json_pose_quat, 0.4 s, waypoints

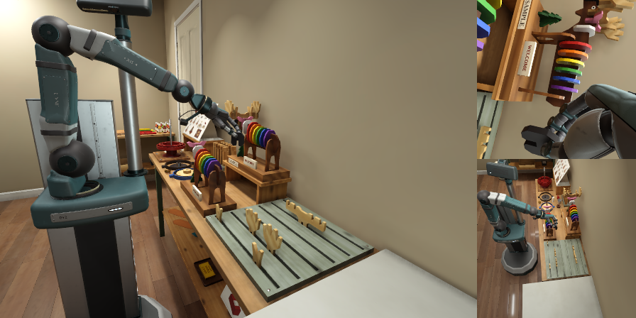R 125 519 1120, 57 49 -66, -65 76 0, 4, tips 14 37 124, 24 56 126, 6 57 125. Base. Camera 890 164 1254, -87 42 -26, 43 90 3
{"arm": {"position": [0.125, 0.519, 1.120], "rotation": [0.388, -0.314, 0.855, 0.143], "gripper": 0.004, "thumb": [0.014, 0.037, 0.124], "index": [0.024, 0.056, 0.126], "middle": [0.006, 0.057, 0.125]}, "base": [0.000, 0.000, 0.000]}

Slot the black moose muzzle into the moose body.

{"arm": {"position": [0.125, 0.519, 1.121], "rotation": [0.389, -0.315, 0.854, 0.144], "gripper": 0.000, "thumb": [0.016, 0.049, 0.121], "index": [0.022, 0.049, 0.124], "middle": [0.006, 0.053, 0.123]}, "base": [0.016, 0.002, 0.259]}
